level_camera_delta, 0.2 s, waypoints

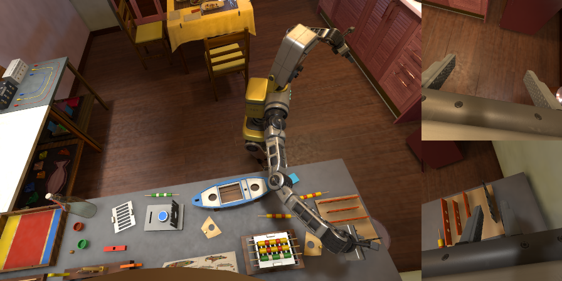R 435 959 79, 72 70 1, 2 0 -100, 29. L 698 941 1107, 68 73 7, 10 0 -99, 110. Base. Camera 1226, -13 85 52, 99 15 0

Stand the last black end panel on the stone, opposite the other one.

R499500500500500500500 L501500500500500500500 B500500533
